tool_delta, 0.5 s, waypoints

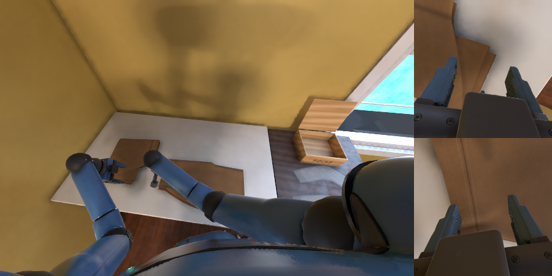R -209 773 360, 8 98 17, 100 -8 -2, 67. L -429 714 325, 20 95 23, 8 22 -97, 69. Base. Head -12 52. Camera 847, 0 79 61, 100 0 0

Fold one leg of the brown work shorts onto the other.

R504478506502499509504 L500499500500500500506 B500500500
